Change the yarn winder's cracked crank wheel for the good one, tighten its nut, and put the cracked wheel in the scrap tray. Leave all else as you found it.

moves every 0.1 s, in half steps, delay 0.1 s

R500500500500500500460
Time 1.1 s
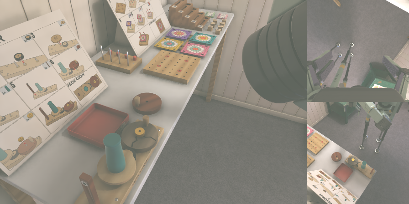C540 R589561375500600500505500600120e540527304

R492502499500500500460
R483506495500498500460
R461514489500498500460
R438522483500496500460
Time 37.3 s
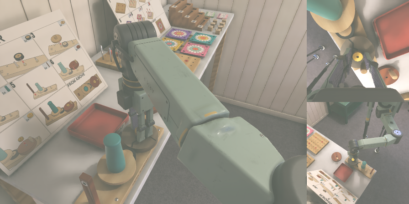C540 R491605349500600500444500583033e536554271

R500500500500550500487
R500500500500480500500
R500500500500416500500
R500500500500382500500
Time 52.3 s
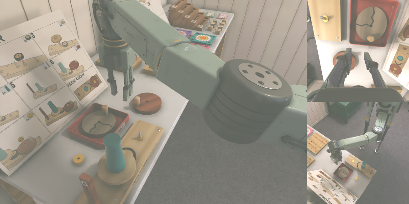C540 R477597381499600500403499526033e532549310

R545500524500460498500
R530506517500474498500
R513512506500488500500
R504512503500496500500
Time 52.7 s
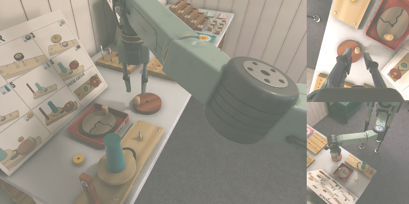C540 R486597386500600500400500494033e532547309

hold
R500500500
hold
R500502500
R498510500
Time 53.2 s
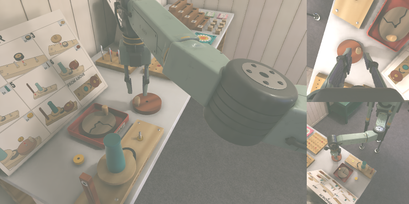C540 R487599386500600500400500492033e532548308

R498522500
R498536500
R498546500
R498544500
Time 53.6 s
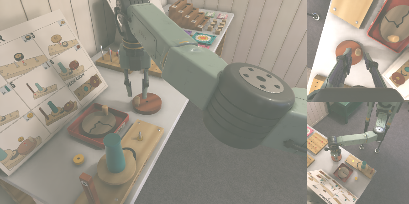C540 R486603386500600499400500492033e532550308

R500532500502500500475
R500518500
R500508500
hold
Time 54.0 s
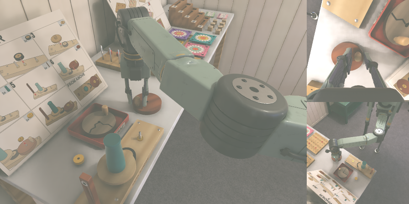C540 R486610386500600500400500492029e531553307

R500500500
hold
hold
hold
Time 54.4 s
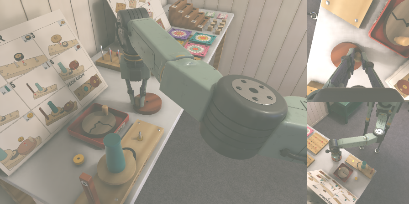C540 R486610386500600500400500492016e531553307

hold
R500492500
R500482498500502500500
R501470496500514500500
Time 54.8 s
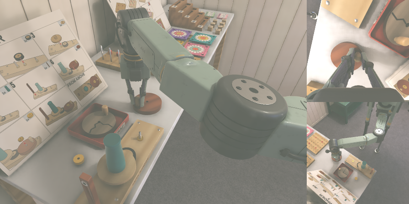C540 R486610386500600500400500492016e531553307

R502462490500528500500
R503456480500546500500
R505454468500562500500
R506460465500576498500
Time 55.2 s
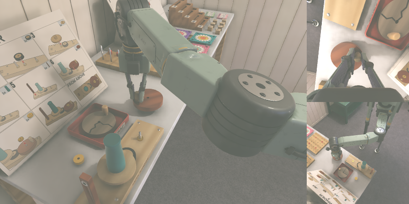C540 R487603384500600500401500511016e531550305

R506468463498584498500
R508478465498588500500
R508482465500590500500
R506486466500590500500
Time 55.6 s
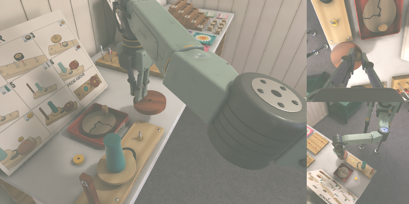C540 R488596376500600500423500564016e532548298

R505488468500588498500
R505490468498588498500
R506492465498590500500
R508498463500586500500
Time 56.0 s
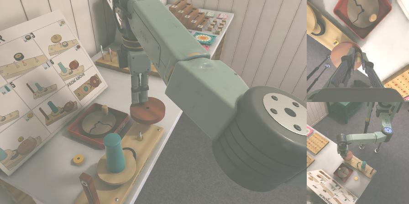C540 R489593369500600500477500597016e532548291

R509504459500584500500
R507508461500572498500
R506510466498558498500
R504514478498538500500
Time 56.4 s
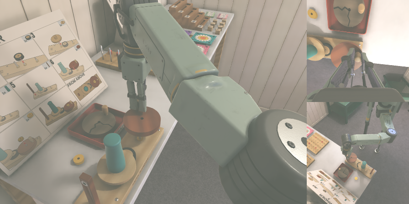C540 R490594361500600500534500594016e533550283

R504516488500524500500
R501512496
R500504500500504500500
hold
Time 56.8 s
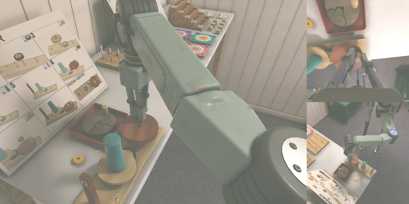C540 R491596358500600500552500585016e534552280

hold
R500502500
R502506500
R502510500
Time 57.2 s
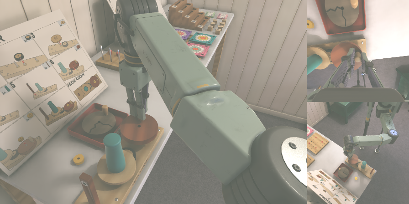C540 R491597358500600500553500585016e534552280

R500510500
R498510500
R500510500
R500512500
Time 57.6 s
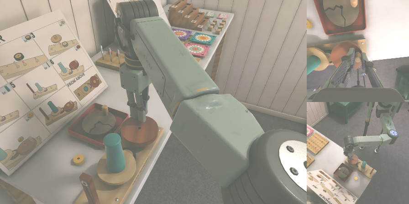C540 R491599358500600500553500585016e533553280

R500512500
R500514498
R502516498
R500516500
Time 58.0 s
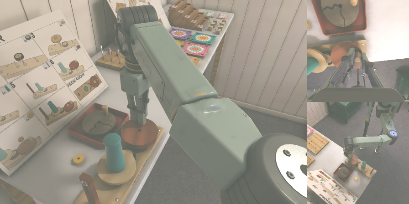C540 R491601358500600500553500585016e533555280

R500512500
R500508500
R500506500
hold
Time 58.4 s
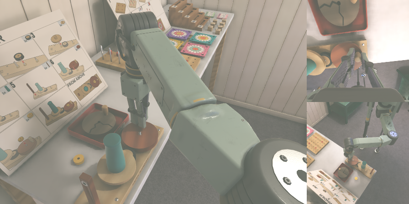C540 R491604358500600500553500585016e533556279

hold
R500502500500500500510
R500502500500500500508
hold
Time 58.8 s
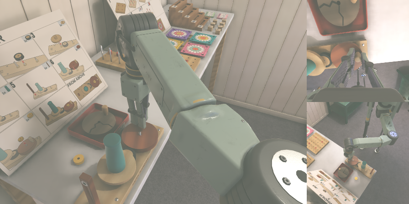C540 R491605358500600500553500585017e533556279

hold
R500498500500500500514
R500490500
R500478500
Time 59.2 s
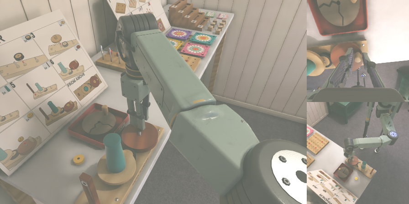C540 R491605358500600500553500585024e533556279

R496466501500496500500
R486456500500488500500
R461450491500476500500
R437454479500462500500
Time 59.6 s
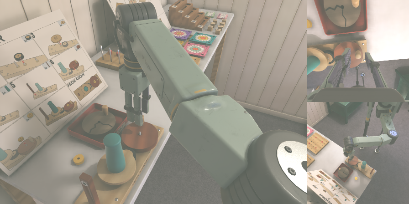C540 R490598358500600500549500587038e533553280

R415464465500444500500
R405480451500426500500
R406494446500418502500
R411504440500416502500
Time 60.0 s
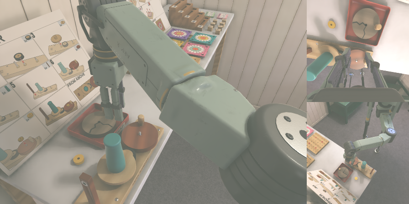C540 R474591352501600500514500599038e533549286

R415518437500422502500
R420534434500432502500
R441550443498450502500
R463556457498466502500
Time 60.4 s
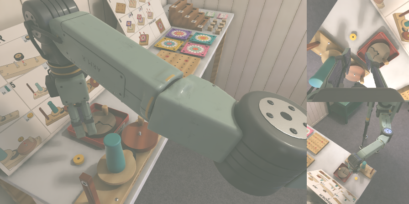C540 R457594339501600501460500592038e532550293

R484548477500482502500
R494532489500492502500
R500516498
hold
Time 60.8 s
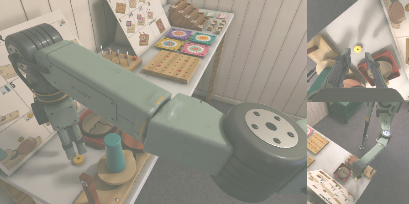C540 R452603333501600500445500584038e531555292

hold
hold
R500514500
R500528500
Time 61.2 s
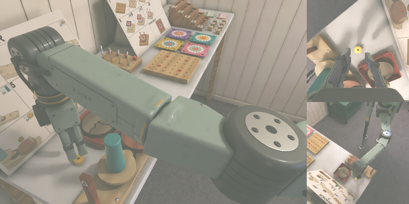C540 R452604333500600500445500584038e531555292

R500548500500498500500
R500552500
R500546500
R500530500
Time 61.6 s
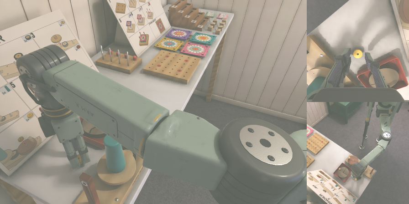C540 R452613333500600500444500583038e531559290

R500516500
hold
hold
R500498500500500500479
R500500500
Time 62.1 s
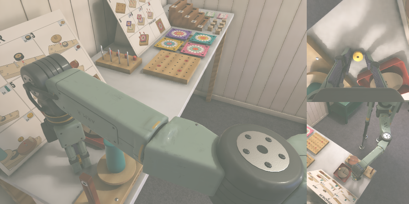C540 R452616333500600500444500583038e531561289

hold
hold
hold
hold
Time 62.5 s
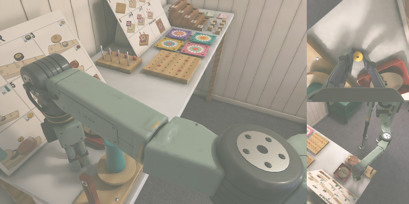C540 R452616333500600500444500583026e531561289

hold
hold
hold
hold
